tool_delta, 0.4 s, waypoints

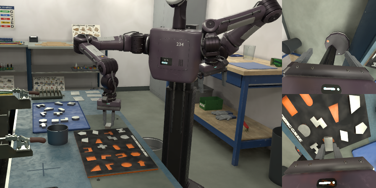R -134 557 1514, 0 100 0, -100 0 5, 27. L 349 340 1468, 17 96 21, -91 23 -34, 110. Base. Camera 621, 1 26 97, 100 -4 0

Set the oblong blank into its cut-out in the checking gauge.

R595414502501500466473 L501499501 B500500500
